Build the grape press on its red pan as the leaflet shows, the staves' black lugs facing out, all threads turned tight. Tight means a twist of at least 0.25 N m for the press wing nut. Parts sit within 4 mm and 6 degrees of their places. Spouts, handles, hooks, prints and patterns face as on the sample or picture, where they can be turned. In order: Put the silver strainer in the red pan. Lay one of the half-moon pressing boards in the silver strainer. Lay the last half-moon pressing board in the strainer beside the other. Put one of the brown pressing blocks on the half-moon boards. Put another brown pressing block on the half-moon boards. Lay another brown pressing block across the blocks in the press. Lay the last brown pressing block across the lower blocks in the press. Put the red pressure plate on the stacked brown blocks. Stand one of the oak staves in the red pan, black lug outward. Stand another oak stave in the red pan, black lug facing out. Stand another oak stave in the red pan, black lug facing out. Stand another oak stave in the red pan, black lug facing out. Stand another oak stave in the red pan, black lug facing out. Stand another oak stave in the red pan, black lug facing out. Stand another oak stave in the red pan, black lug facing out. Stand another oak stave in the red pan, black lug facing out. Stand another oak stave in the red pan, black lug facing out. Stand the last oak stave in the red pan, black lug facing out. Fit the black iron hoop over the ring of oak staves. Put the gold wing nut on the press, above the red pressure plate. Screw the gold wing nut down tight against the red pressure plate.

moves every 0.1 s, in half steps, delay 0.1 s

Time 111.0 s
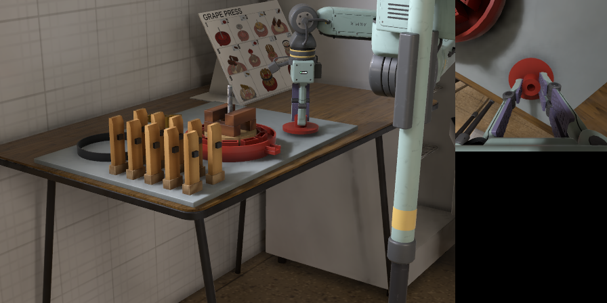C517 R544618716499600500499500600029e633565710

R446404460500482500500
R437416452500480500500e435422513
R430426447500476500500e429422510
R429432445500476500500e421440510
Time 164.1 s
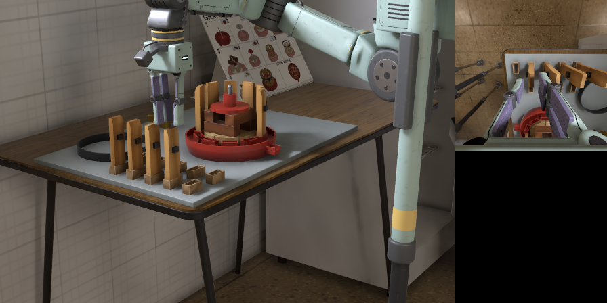C517 R471594619500600500420500560028e524550690

R500538502502502500500
R500542500
R500534498
R502522500500500500472
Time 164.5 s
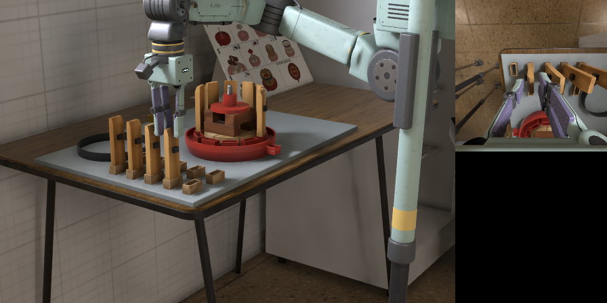C517 R470601619500600501421500561028e524553690

R500512502
hold
hold
hold
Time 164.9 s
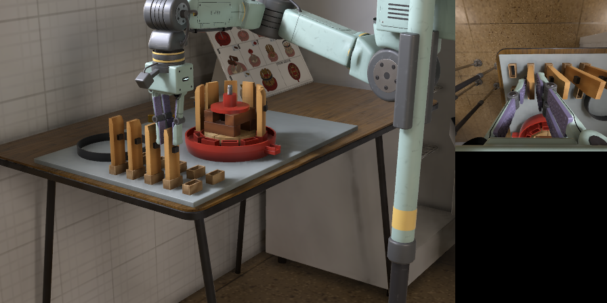C517 R471604619500600501421500561012e524554691

hold
R500480500
R502454500
R505422505
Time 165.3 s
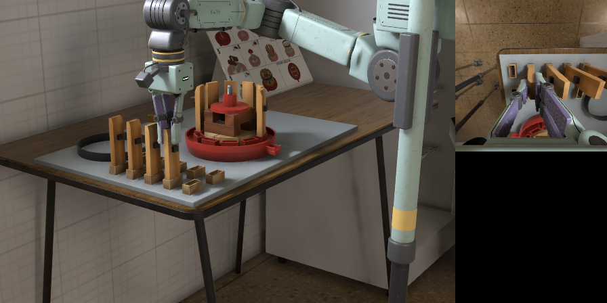C517 R470601619500600500421500561011e524552691

R514404515500502500500
R533418540500508500500
R556450565500512500500
R569480583500514500500
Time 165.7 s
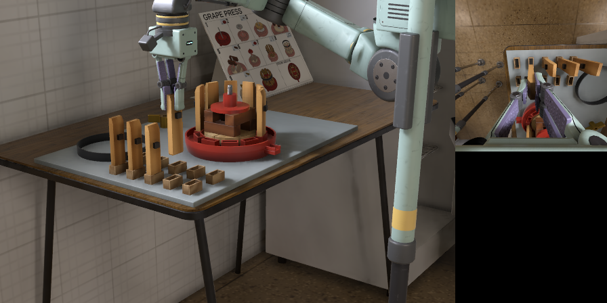C517 R476584625499600500423499564011e533544695

R574500588500516498500e585514570
R575510591500516498500e590524567
R573514590500516498500e607506560
R575514591500518498500e621490550
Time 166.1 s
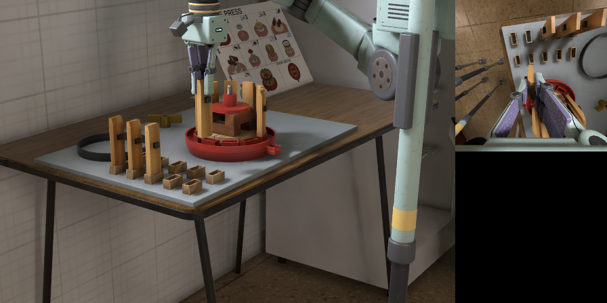C517 R491584643499600500430499572011e553547710

R576514589500518498500e619500541
R569518583500516498500e610514534
R560522574500514498500e608498519
R544522552500510498500e584490509
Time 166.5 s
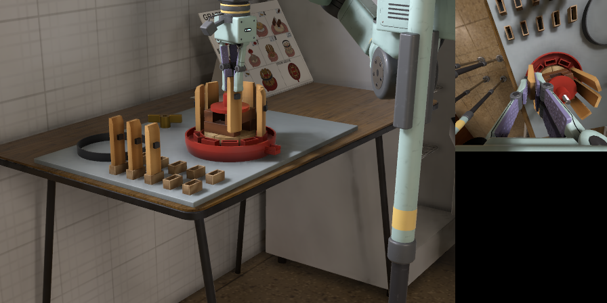C517 R506588662499600500440499580011e578547717

R525518529
R510512512
R503504505
hold
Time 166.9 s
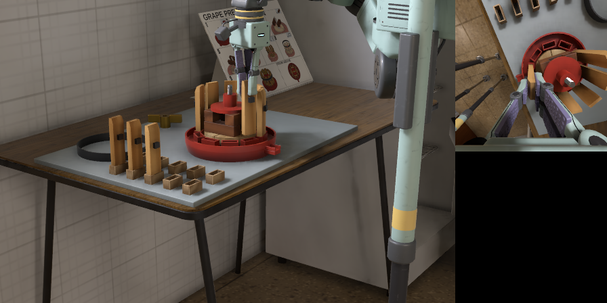C517 R511591667500600500442500582011e584547717

hold
R500510500
R500520500502502500500
R500526500
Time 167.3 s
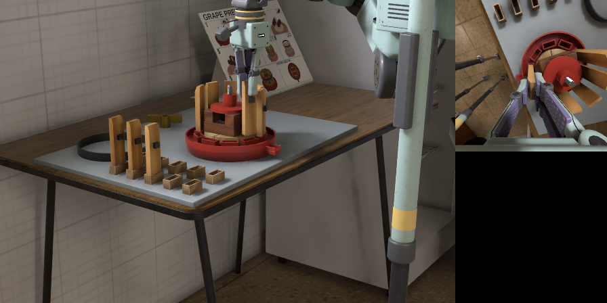C517 R511592667500600501442500582011e584548717

R500526500
R500524500
R500520500
R500512500
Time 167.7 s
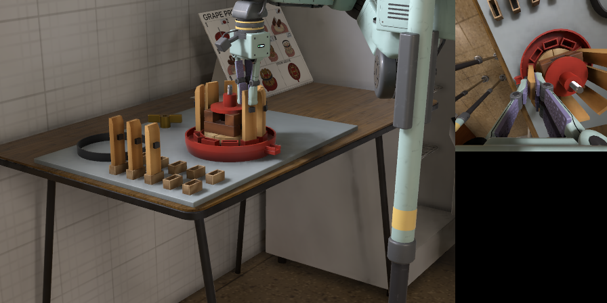C517 R511597667500600501443499582011e584549718

hold
hold
R500500500500500500513
hold
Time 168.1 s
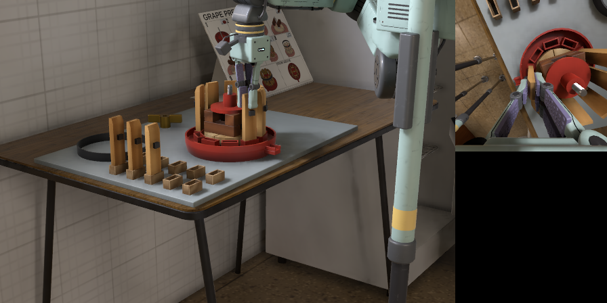C517 R511598667500600501443499582011e584550718

hold
hold
hold
hold
R500492500
